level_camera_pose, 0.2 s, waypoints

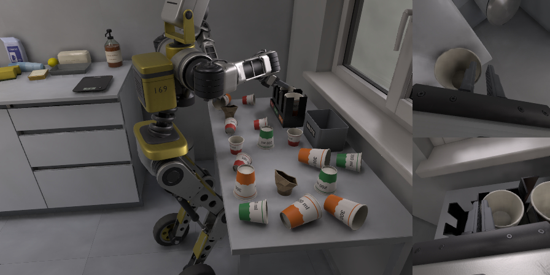R 361 548 1382, 85 51 14, 16 -1 -99, 4. L 11 629 1447, -10 77 63, -72 -49 49, 20. Base. Camera 1431, -2 51 86, 100 4 0
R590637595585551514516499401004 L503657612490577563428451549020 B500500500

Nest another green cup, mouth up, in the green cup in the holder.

R590637595585551514517499401000 L503657612491577563428451549020
